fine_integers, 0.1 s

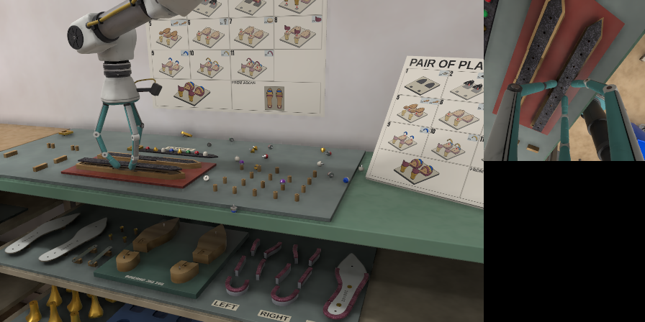R 389 -217 43, 0 1 -100, -100 0 0, 33, tips 0 -25 200, 20 11 199, -19 12 199. Base. Camera -452 -863 361, 88 37 -30, 38 -93 -3
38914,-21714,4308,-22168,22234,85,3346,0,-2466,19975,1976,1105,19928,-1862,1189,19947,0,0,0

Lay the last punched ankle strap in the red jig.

38859,-21676,4195,-22070,22330,107,1854,0,-2258,19986,1889,914,19880,-1770,1026,19900,-2,3,0
